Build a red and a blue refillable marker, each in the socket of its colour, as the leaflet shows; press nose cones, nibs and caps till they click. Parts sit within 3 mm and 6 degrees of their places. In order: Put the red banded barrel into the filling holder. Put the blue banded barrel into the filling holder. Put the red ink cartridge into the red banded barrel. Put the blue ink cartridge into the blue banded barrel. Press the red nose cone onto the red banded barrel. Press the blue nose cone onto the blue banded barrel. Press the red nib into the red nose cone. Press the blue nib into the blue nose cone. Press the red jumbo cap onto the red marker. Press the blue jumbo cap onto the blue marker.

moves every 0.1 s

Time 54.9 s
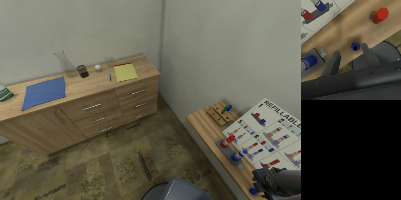C549 R622669266531595504511500401051e579534249

R503502494
R501500498
hold
hold
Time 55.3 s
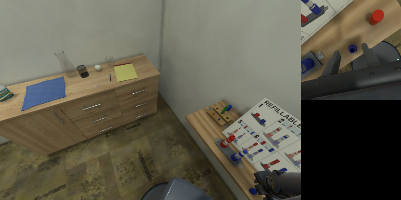C549 R623670264531595503509500400051e580534249

R500504499
R501509499
R501513499
R500516500
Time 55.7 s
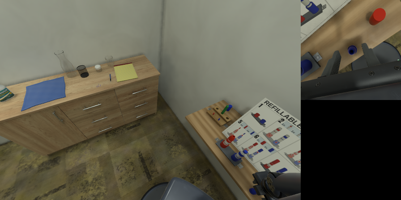C549 R623673264531595503509500400051e584536251

R499518500
R500517500
R500515500
R500511500
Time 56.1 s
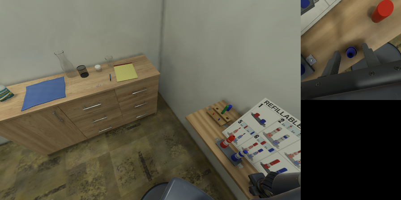C549 R623681264531595502509500400051e592542256

R500507500
hold
hold
hold
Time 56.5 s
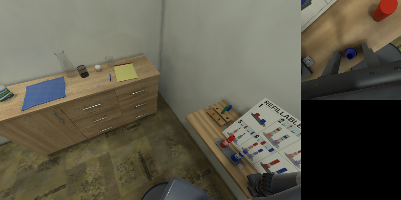C549 R623683264531595503509500400051e594543257

R499499500500500500460
R499499500500500500460
R500500500500500500460
R500500500500500500462
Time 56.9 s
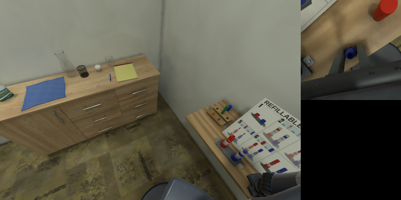C549 R623683264531595503509500400025e594543257

hold
hold
hold
hold
R500493500500499500500
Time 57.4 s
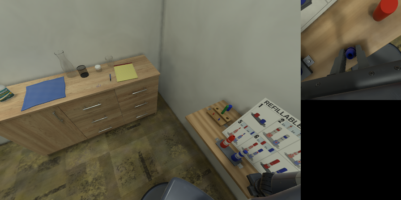C549 R623682264531595503509500400025e594543257

R500487501
R499485506500497500500
R498484511500495500500
R497484513500494500500
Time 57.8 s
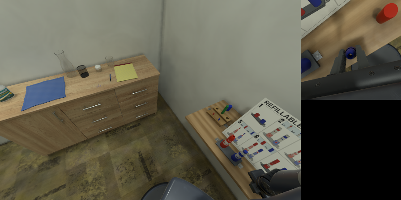C549 R622676267532595504514500401025e587538254

R497484513500494500500
R497483515500493501500
R496478521500490501500
R494474527500487500500
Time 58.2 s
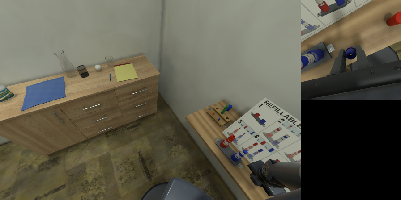C549 R621667275530595508527499404025e577534252

R492470533500484500500
R491467537500482501500
R491470539501482501500
R492474541501484500500
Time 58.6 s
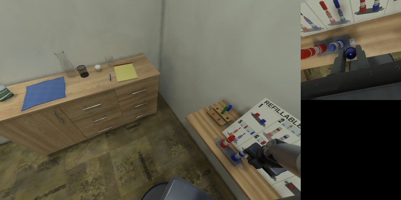C549 R617653292527595516551500414025e565530248

R495483533500489500500
R497493521500494501500
R499499510
R500500503
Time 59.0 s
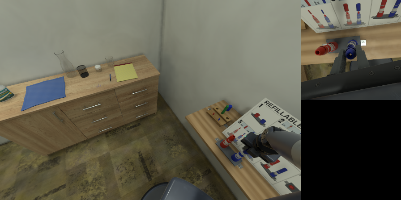C549 R616650300525595518557500418025e564530249

R500500500
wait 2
R501501500
R503502502
R504503503
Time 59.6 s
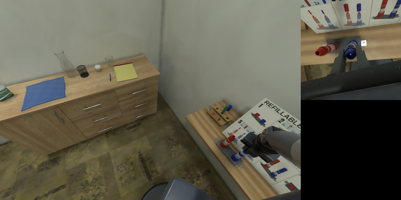C549 R616651301525595518557500418025e565530250

R503505502
R501507501
R500507500
R500506499
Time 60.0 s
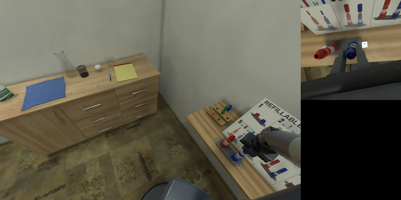C549 R617654301525595518557500418025e567531253

R500505499
R500505499
R500505500
R500503500
